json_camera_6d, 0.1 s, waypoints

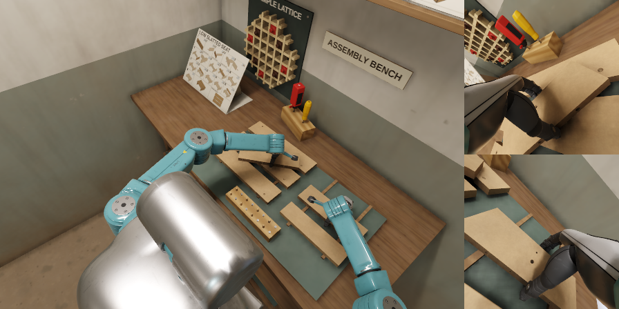R 388 228 1013, 1 64 77, 76 -50 41, 93, tips 15 -7 124, 24 101 125, 6 101 125. L 176 9 1176, -7 62 78, -22 75 -62, 73, tips 16 -2 125, 24 -90 126, 6 -90 125. Base. Camera 959, 0 -64 -77
{"right": {"position": [0.388, 0.228, 1.013], "rotation": [-0.651, -0.582, 0.487, 0.759, -0.504, 0.413], "gripper": 0.093, "thumb": [0.015, -0.007, 0.124], "index": [0.024, 0.101, 0.125], "middle": [0.006, 0.101, 0.125]}, "left": {"position": [0.176, 0.009, 1.176], "rotation": [0.973, 0.215, -0.080, -0.217, 0.752, -0.623], "gripper": 0.073, "thumb": [0.016, -0.002, 0.125], "index": [0.024, -0.090, 0.126], "middle": [0.006, -0.090, 0.125]}, "base": [0.000, 0.000, 0.000]}

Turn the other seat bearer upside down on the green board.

{"right": {"position": [0.389, 0.228, 1.012], "rotation": [-0.651, -0.587, 0.481, 0.759, -0.501, 0.416], "gripper": 0.094, "thumb": [0.015, -0.007, 0.124], "index": [0.024, 0.101, 0.125], "middle": [0.006, 0.101, 0.125]}, "left": {"position": [0.176, 0.009, 1.176], "rotation": [0.973, 0.214, -0.083, -0.218, 0.749, -0.626], "gripper": 0.058, "thumb": [0.019, -0.043, 0.119], "index": [0.023, -0.068, 0.125], "middle": [0.006, -0.071, 0.122]}, "base": [0.000, -0.001, -0.001]}
